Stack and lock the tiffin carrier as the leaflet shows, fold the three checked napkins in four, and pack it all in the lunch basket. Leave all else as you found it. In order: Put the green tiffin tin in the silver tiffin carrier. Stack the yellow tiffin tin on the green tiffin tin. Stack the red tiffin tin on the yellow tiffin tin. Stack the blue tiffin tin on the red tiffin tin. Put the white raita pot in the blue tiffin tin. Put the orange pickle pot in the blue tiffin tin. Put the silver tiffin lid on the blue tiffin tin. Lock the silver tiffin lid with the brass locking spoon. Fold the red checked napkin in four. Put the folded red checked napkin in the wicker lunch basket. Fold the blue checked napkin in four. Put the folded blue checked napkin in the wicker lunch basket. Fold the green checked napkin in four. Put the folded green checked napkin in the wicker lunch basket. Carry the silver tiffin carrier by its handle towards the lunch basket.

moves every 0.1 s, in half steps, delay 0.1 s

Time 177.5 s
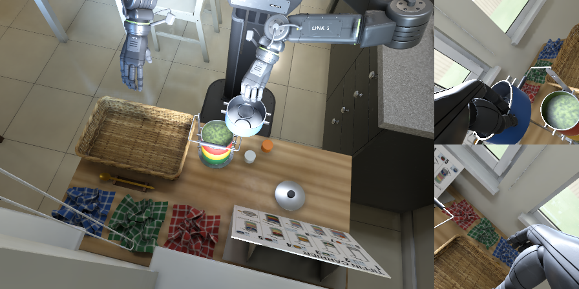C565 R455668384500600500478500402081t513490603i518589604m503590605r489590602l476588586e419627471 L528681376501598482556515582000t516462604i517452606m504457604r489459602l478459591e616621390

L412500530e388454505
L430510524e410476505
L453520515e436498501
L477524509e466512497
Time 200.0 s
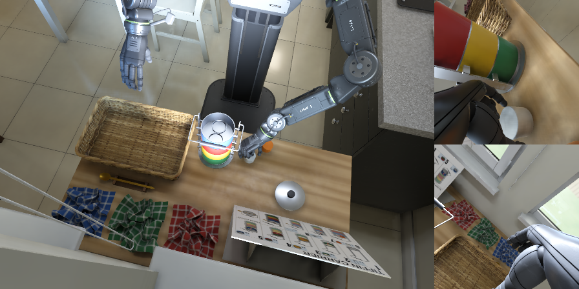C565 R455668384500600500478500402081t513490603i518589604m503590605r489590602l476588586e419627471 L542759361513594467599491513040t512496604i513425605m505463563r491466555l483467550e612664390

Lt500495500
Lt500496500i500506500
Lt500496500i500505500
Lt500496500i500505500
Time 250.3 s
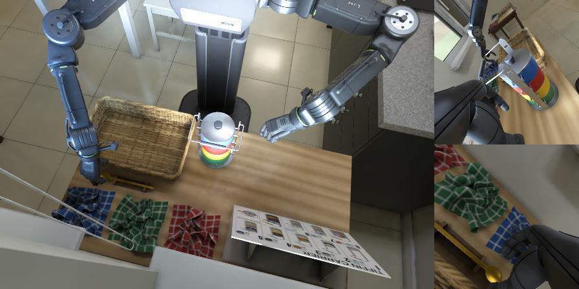C565 R413740335507595530479531407041t513510604i520564605m505564605r492534556l482533550e400655409 L551705356500600500599500513025t513487605i513434605m506463562r492466556l482467550e625642407

Rt500501500i500498500m500498500r500500499
Rt500502500m500499500
Rt501515497i500494499m500494498r500500499l501500499
R500500503t500502500i500501500m500501500r500500501l501500500
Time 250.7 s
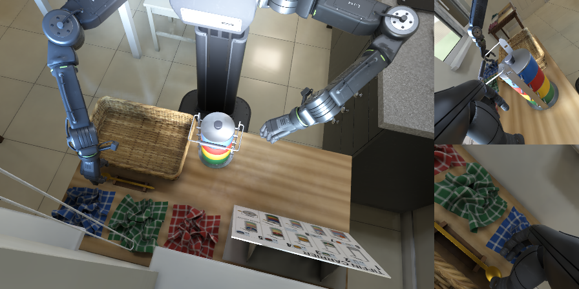C565 R413740335507595530479531407032t513515604i520560605m505560605r492534555l482533550e400655409 L551705356500600500599500513025t513487605i513434605m506463562r492466556l482467550e625642407

R499506502t500499501m500502501r500500501
R497516503497500500500t499494501l500500501
R496528505496500502500i500501500
R496538505493500502500e510518495
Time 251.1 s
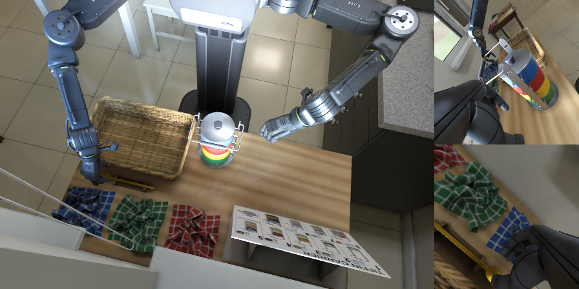C565 R413741335507595530479530407029t513519605i520561605m505561605r492533556l482533550e400656409 L551705356500600500599500513025t513487605i513434605m506463562r492466556l482467550e625642407

R496544505493500502500
R496544505493500502500
R496538505
R496530505
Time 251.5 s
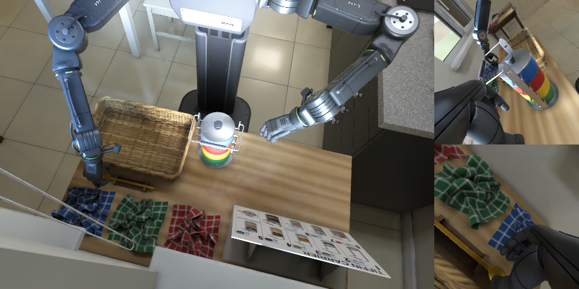C565 R412749336506596526479526406030t513518604i520561605m505561605r492534556l482533550e402660409 L551705356500600500599500513025t513487605i513434605m506463562r492466556l482467550e625642407

R499526504497500500500
R500524506
R500526506
R499524504
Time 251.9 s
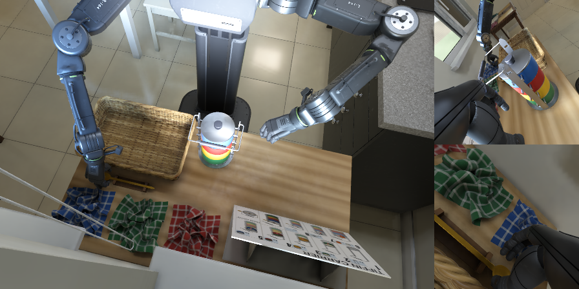C565 R412754336506597525479525406030t513518604i520561605m505561605r492534556l482533550e403662408 L551705356500600500599500513025t513487605i513434605m506463562r492466556l482467550e625642407

R500520503
R500516503
hold
hold
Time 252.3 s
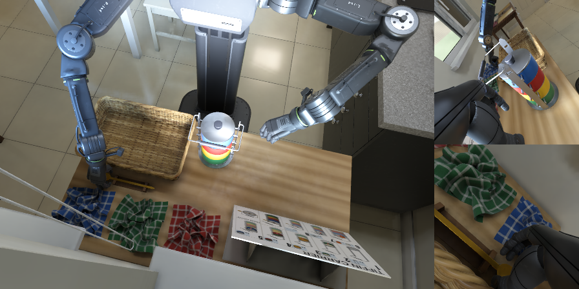C565 R412758336506597525479525406030t513518604i520561605m505561605r492534556l482533550e405665408 L551705356500600500599500513025t513487605i513434605m506463562r492466556l482467550e625642407

hold
hold
R500502506t500502500m500498499
R499506507t500507499i500498500m500496499r500500498l500500499
R499510507t500501500i500501500m500499500r500501500l501500500
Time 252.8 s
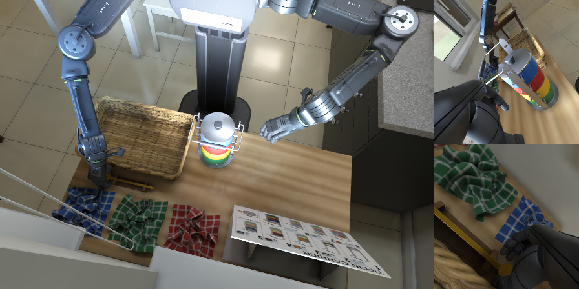C565 R412759336505597525479525406029t513519604i520561605m505560605r492534556l482533550e405666408 L551705356500600500599500513025t513487605i513434605m506463562r492466556l482467550e625642407

R499510507t500504500i500498500m500498500r500500499l500500499
Rt501507499i500496499m500496499r500500498l500500498
R500502503t501509498i500495499l501500498
Rt500496501i500500501m500502501r500500501l500500501
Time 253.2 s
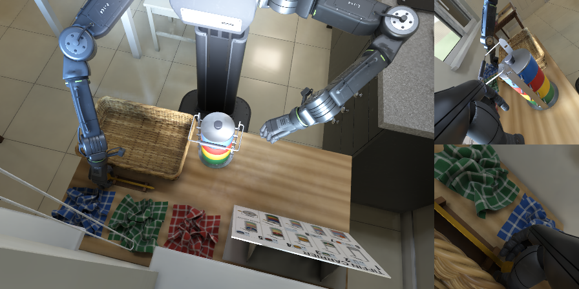C565 R412760337505597525479525406019t513525604i520557604m505556604r492534554l482533549e405667408 L551705356500600500599500513025t513487605i513434605m506463562r492466556l482467550e625642407

Rt499497501i500500501m500500501l500500502
Rt499500502i500497501m500497501
Rt500503500i500495500m500495500
Rt500505500i500495500m500495500
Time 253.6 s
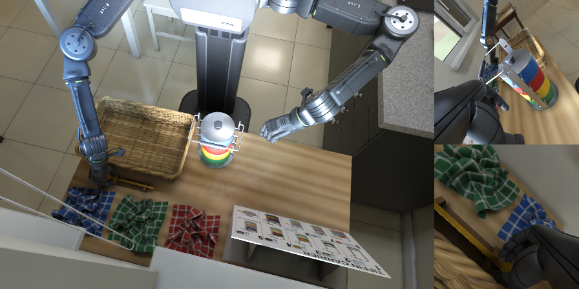C565 R412760337505597525479525406018t513525605i520555606m505554605r492534555l482533550e406667408 L551705356500600500599500513025t513487605i513434605m506463562r492466556l482467550e625642407

Rt500505500i500494500m500495500
Ri500495500m500495500
Rt500505500i500494500m500494500
Rt500506500i500494500m500494500
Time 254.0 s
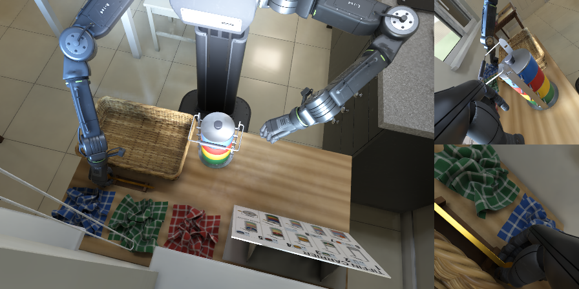C565 R412760337505597525479525406007t513529605i520549606m505549606r492534555l482533550e406667408 L551705356500600500599500513025t513487605i513434605m506463562r492466556l482467550e625642407

Rt500506500i500494500m500494500
Rt500502499i500498499m500499499
Rt501507497i499497498m500498498r500500499l500500499
Rt501511495i498495497m499496497r500500497l501500498
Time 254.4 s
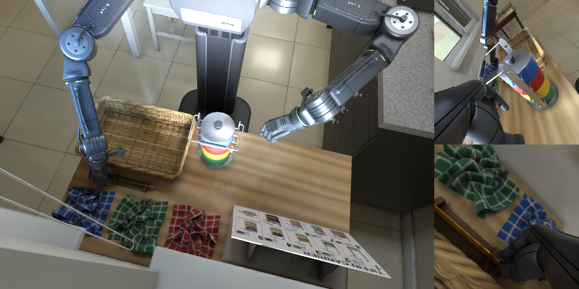C565 R412760337505597525479525406000t513532605i520544606m506545606r492534555l482533550e406667408 L551705356500600500599500513025t513487605i513434605m506463562r492466556l482467550e625642407

Ri499497498
Rt502513496i500496498m499494498l501500498
Rr500500498l501500498
Rm500495498r500500498
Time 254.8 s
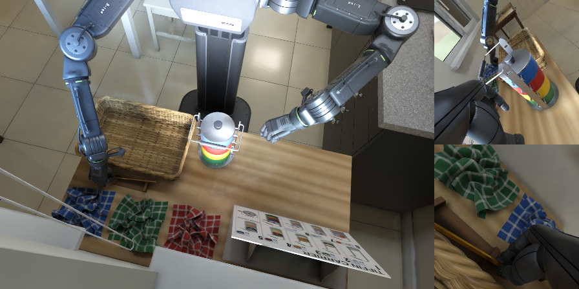C565 R412760337505597525479525406000t512532605i520542605m505543605r492534552l483533547e406667408 L551705356500600500599500513025t513487605i513434605m506463562r492466556l482467550e625642407

Rr500500498l500500498
hold
Ri499497499r500500498l500500498
hold
hold
